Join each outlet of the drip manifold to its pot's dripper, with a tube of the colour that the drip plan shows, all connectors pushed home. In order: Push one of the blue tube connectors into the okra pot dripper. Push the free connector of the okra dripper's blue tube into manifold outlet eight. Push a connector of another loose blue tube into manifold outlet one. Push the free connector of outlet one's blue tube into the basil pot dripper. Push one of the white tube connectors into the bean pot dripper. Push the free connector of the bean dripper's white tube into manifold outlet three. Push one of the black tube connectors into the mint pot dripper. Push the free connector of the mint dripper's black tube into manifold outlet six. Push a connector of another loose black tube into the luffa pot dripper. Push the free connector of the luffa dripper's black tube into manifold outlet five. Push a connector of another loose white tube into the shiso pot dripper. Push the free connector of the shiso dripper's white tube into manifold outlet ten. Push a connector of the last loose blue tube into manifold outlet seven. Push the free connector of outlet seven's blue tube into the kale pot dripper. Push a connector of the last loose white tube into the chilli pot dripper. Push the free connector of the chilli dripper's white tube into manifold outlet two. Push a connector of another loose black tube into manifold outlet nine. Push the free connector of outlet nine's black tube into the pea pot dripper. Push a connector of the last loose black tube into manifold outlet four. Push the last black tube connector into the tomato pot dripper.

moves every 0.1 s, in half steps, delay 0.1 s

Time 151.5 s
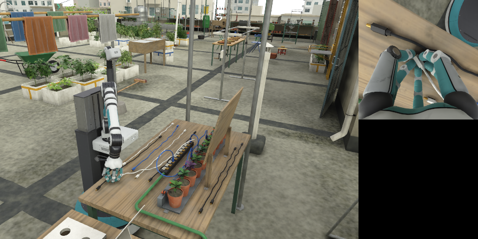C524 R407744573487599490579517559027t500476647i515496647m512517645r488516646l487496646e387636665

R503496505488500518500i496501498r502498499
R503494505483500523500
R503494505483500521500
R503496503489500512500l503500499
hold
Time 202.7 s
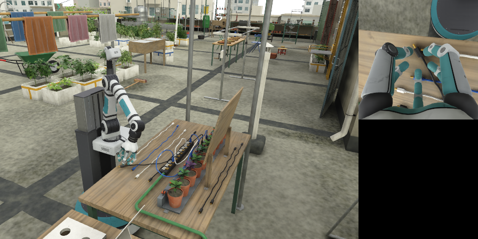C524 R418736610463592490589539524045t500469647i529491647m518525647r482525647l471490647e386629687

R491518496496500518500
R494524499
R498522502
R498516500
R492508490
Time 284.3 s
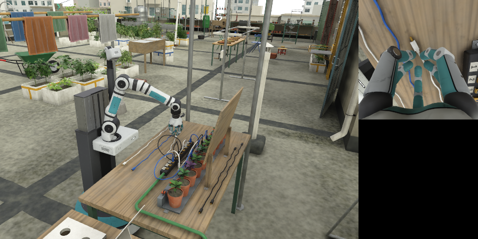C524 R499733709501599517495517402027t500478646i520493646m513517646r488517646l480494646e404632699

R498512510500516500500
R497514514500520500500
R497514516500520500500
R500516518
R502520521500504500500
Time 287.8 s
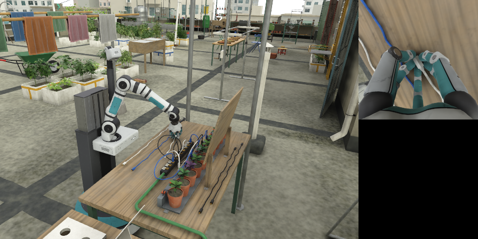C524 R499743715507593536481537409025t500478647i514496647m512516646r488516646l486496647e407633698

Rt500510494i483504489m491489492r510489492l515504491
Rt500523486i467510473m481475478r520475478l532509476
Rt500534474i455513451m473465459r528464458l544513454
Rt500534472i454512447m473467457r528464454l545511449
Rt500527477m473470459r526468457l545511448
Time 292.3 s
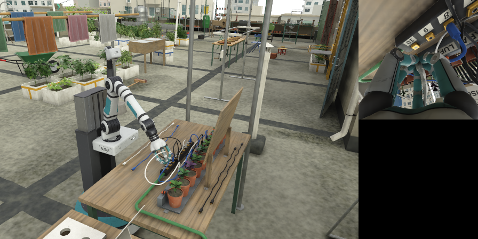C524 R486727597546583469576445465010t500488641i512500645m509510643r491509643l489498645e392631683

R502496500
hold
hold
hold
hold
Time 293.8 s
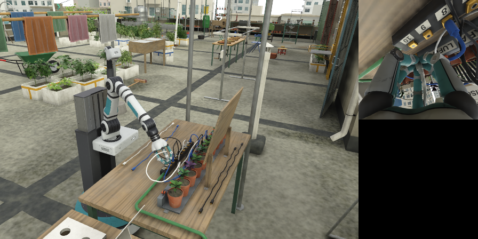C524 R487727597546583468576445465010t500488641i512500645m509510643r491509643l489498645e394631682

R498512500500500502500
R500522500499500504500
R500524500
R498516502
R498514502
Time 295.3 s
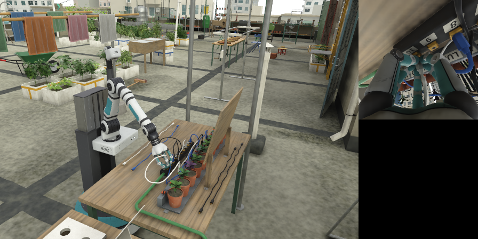C524 R487735597545583468576446465010t500489640i512500645m509510643r491510643l489498645e397633679

R507534495
R509540496
R510542494
hold
hold
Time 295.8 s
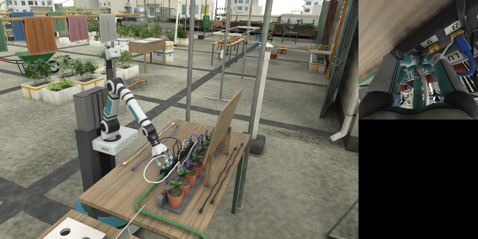C524 R487736597545583467576445465009t500490640i512501644m509511643r491510643l489499644e397633679

hold
R502524498
R498510500t500524481i455510451l543510452
R496508501t500517488i464508467m480474473r521474472l535508468
Rt500501500i488500490m492492493r508492493l511501491
Rt500489506i508494501m503507503r497507503l491495501
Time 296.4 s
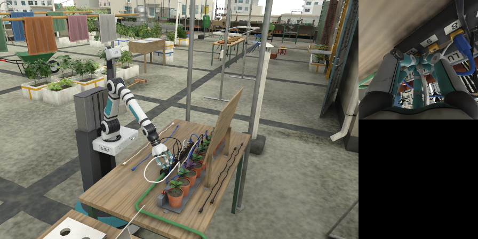C524 R487736597545584468576446465010t500489640i512501645m509510643r491510643l489498644e397633679

Rt500486507i511493502m505509504r495509503l488494502
Rt500484508i512492502m505510504r495510503l487494503
Rt500481509i509493502m505508503r496509503l492497502
R498502500t500478510i503497501m503506502l498499501
R498494500t500476510i501498501
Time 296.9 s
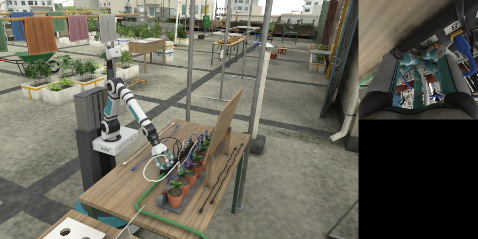C524 R486735597545583468576446465026t500488641i523493646m514520647r485521647l476492647e396633680

R498488500t500475509
R498486502t500488506i498501500m500499500r501498499l502501500
R498488502t500506500i495502500m497495500r504494499l505502500
R498494500t500510498i495502500m497494499r504494499l505502500
R498496500t500511498i495502500m497494500r503495500l505502500
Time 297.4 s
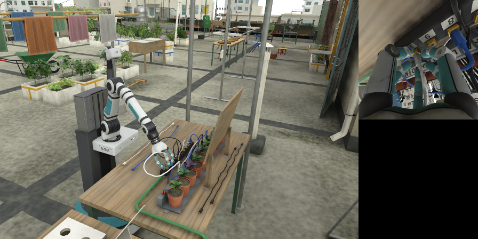C524 R486733597544584468577446465037t500471649i522493647m514521647r485521647l478493647e395632681

Rt500509499i494502500m497495500r503495500l506502500
Ri495502500m498496500r503495500l506502500
Rt500506500i494502500m497495500r504495500l506502500
Rt500501499i494502499m500499499r504495499l506502499
Ri499500499r504495499l506502499
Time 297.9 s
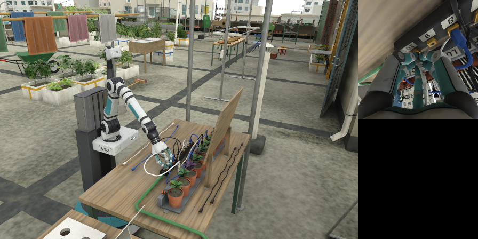C524 R486732597544584468577446465017t500484648i515495647m509514647r490513647l486496647e395632681

Rt500504498i496501498m498497498r502497498l503501498
Rt500519489i476508484m486479485r514480484l523507484
Rt500530480i462512468m477468470r522469468l536512467
R500500500t500531478i461513465m476467467r523468465l537512465
R500506500t500532475i459514459m475465461r525466460l540513459
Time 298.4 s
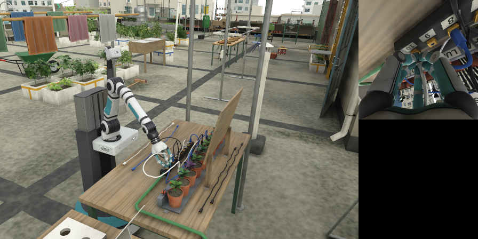C524 R486732597544584468577446465012t500487646i513495647m508512646r492510646l490496646e395632681

R502512498t500534471i457515453m473462455r527464454l542514453
R505520497t500536467i455515447m472460448r528462447l544514447
R507526495
R507530495
R510536494t500535469i455513448r529462447l544512448
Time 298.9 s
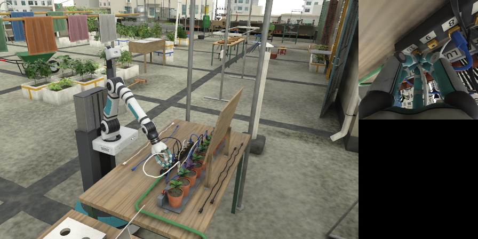C524 R486733597545584468577446465010t500490644i512498645m508513646r491510646l490498645e396632680

R511536494
R512540492
Rt500532471i455511450l544510450
hold
hold
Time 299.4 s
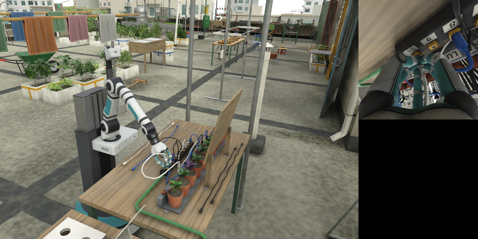C524 R486734597545584468576446465009t500492643i512500645m510511646r491511646l490500644e396633679

hold
R507528495
R503516497t500531472i456511451m471462449r530462448l543510451
R500512498t500522482i465508467m476469465r524470464l534508467
R500508500t500500497i489500491m491490490r509491489l509500492
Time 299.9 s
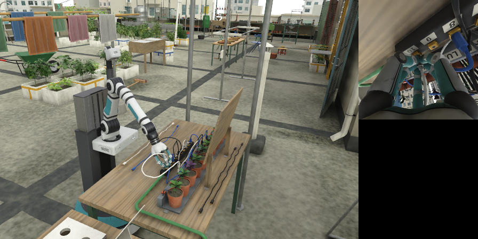C524 R486734597544584469577446465009t500492643i512500645m510511646r491510646l491499644e396632680

R498506500t500484503i511493501m504508500r496509500l487493502
R498500502t500481504i514492502m506511501r494512501l484492503
R491488504t500481504i516491503m507512501r494513501l482492503
R486470509t500492502i510496502m507510502r494511501l489496502
R477456513t500499500i503499501m505507501l497499501
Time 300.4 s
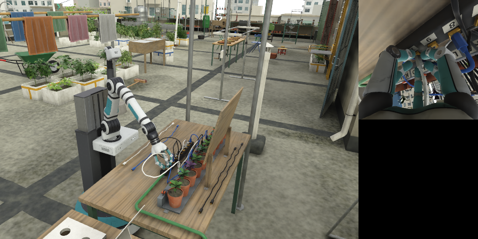C524 R485733597544584468577446465033t500474647i523493646m513519646r486520646l477492646e395632681

R469446520i499501500m504505501
R463436527m503503501l502501500
R459428530t500501500m503501501
R459428530m503499501r500499501
R461436526m499497500r502497500
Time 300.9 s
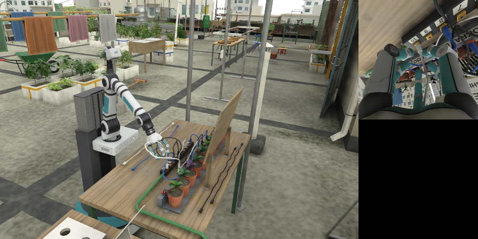C524 R477718603545584468576446465044t500473647i526492646m518526647r482526647l474491647e384629692

R476462515m497496500r502496500
hold
hold
Rr501499500
hold
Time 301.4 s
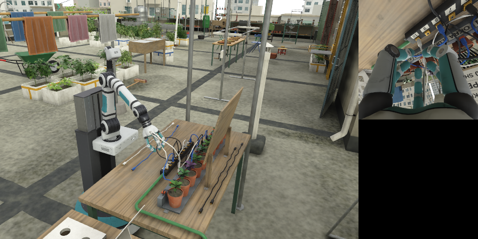C524 R472709607544584468577446465039t500473647i526492646m516522647r484522647l475492647e378628698

hold
hold
R500500500
hold
hold
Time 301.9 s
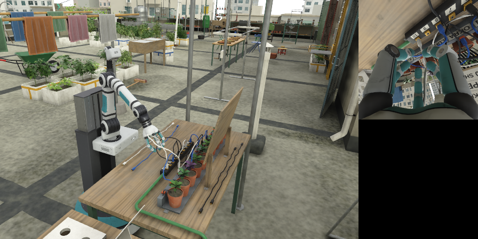C524 R472710607544584468577446465038t500473647i526492646m516522647r484522647l475492647e378628698

hold
R487472505499492504500t500503500i497501500m498497500r502497500l503501500
R473440510498482510500t500504498i495502498m496494497r503495498l506502498
R458412515496468518500t500514494i482506491m488484490r511484491l518506491
R449402517496454526500t500501500i499500500m499499500r501499500l501500500
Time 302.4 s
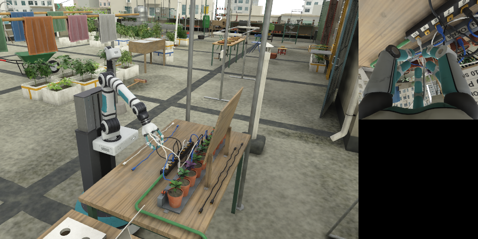C524 R468701608543586471582450473030t500476646i522493646m513518646r486519646l478493646e375628702

R443398518496448528500t500505498i493502497m496494497r504494497l507502497
R435404516496446528500t500494504i508497505m505507505r495507505l492498505
R419424513493446529500t500496502m504505503
R408454510493448529500i506498503l494498503
R417514504495448530500
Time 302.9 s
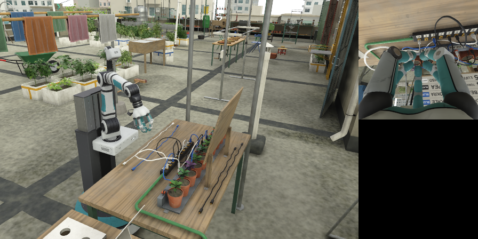C524 R450678613530594484594473519027t500478646i521493646m513517646r487517646l480494646e372628706

R437572496495446530500r499501500
R461608491495446530500
R477616493493448529500
R489618495493448529500
R495618495493448529500
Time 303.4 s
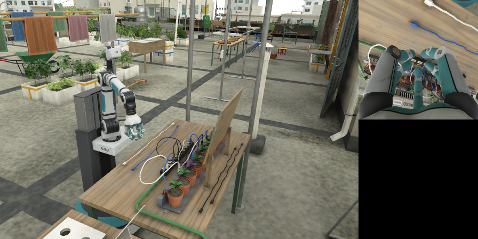C524 R437697612513599489580496560031t500476647i522493646m514519647r486519647l478493647e374628704

R499616494493448529500
R501614496494450525500
R502598498496464518500
R502576498496482509500
R502542498497494503500
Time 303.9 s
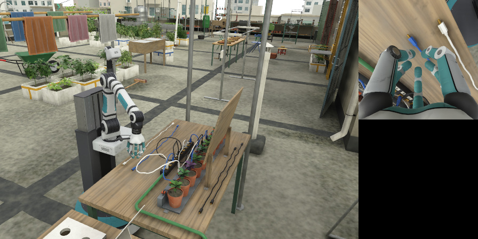C524 R436728611494599486545515588031t500476647i522493646m514519647r486519647l478493647e381628694

hold
hold
hold
hold
hold
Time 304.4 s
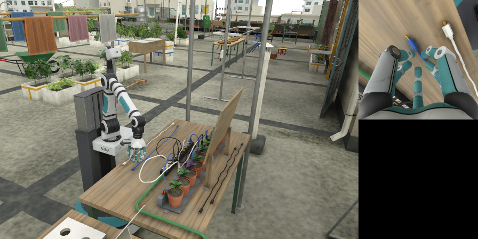C524 R437734611493599485542517589031t500476647i522493646m514519647r486519647l478493647e383629692

hold
hold
hold
hold
hold
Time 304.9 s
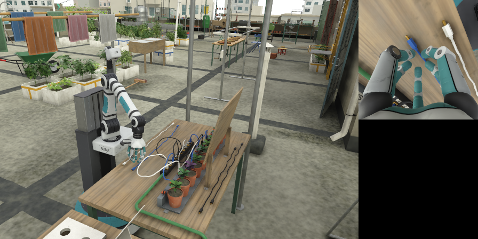C524 R437734611493599485542517589031t500476647i522493646m514519647r486519647l478493647e383629692

hold
hold
hold
hold
hold
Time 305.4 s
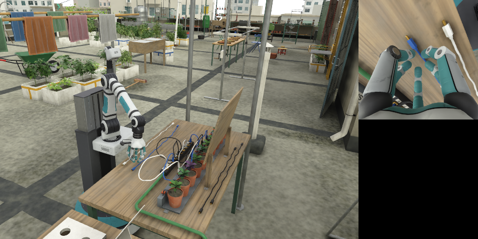C524 R437734611493599485542517589031t500476647i522493646m514519647r486519647l478493647e383629692

hold
hold
R489514483
R483530467
R483532466
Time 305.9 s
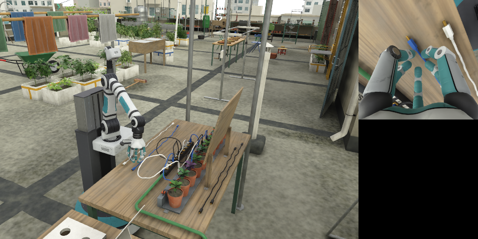C524 R436735610493599485542517589031t500476647i522493646m514519647r486519647l478493647e384629691

R488524473
R491522484
R493522492
R497520497
R498518500
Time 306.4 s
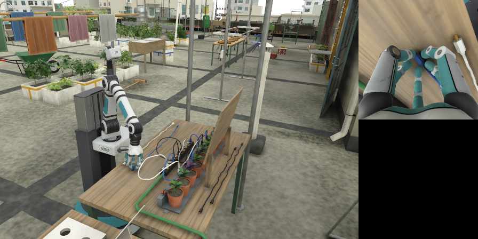C524 R433742603493599485542516589031t500476647i522493646m514519647r486519647l478493647e387630685

hold
R500506502
hold
Rm500502501
Rr500502501
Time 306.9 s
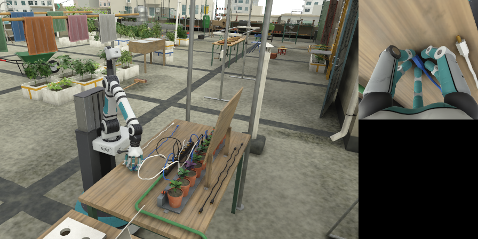C524 R433744603493599485542517589030t500476647i522493646m514518646r486518646l478493647e387630684

Rt500501500
Rm500503501
R498506500
Ri498501500m499500501r501500501l502501500
Ri496502500m497498501r503497501l505502500
hold
Ri495501500m497497501r503497501l505502500
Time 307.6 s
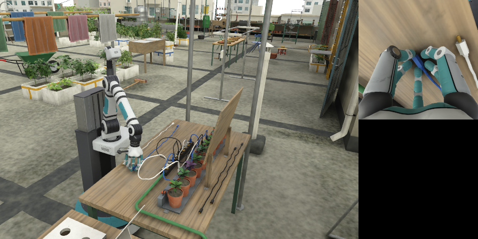C524 R433744603493599485542517589029t500476647i521493647m513517646r487517646l479493647e387630684

Ri495501500m500501500r500501500l505502500
Ri495501500l505502500
Ri495502500l506502500
Ri495502500l506502499
Ri495502499l501500499
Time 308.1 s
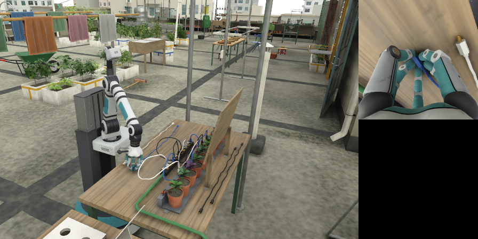C524 R434744603493599485542517589027t500476647i515495647m512516646r488516646l486496647e387630684

Rt500504499i496501498m497497499r502497499l505501497
R498506502498500502500i496501497
R499502504488500508500t500504498l506501497
R499498504479500512500m498498499
R501498504475500513500
